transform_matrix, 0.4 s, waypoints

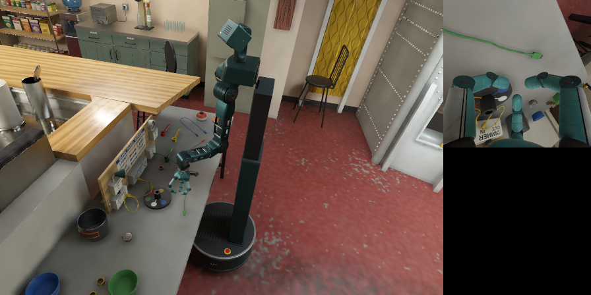R 252 265 80, 1 46 -89, -12 88 46, 30, tips 0 -23 136, 20 12 136, -20 12 137. Base. Camera -126 1289 1269, 12 -78 -61, -97 -21 8
matrix: -0.992 -0.125 0.014 0.252 -0.104 0.881 0.462 0.265 -0.070 0.457 -0.887 0.080; gripper: 0.030; thumb: 0.000 -0.023 0.136; index: 0.020 0.012 0.136; middle: -0.020 0.012 0.137
base: 0.000 0.000 0.000

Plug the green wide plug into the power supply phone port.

matrix: -0.953 -0.278 -0.123 0.207 -0.304 0.868 0.391 0.291 -0.002 0.410 -0.912 0.057; thumb: 0.000 -0.024 0.136; middle: -0.021 0.012 0.137
